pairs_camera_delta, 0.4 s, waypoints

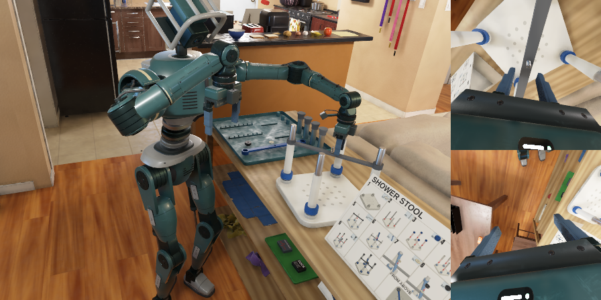R -9 -76 1039, -4 88 48, 64 -35 69, 110. L 453 -3 1405, -4 87 48, 52 -39 76, 44. Base. Camera 909, 4 -88 -48

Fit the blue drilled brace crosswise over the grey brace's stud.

R: position x=-1 y=+0 z=+0 | L: position x=+4 y=-89 z=-49 rotation rx=+0.0 ry=+0.1 rz=+0.0 | base forward=+0 left=+0 turn_left=+0.0
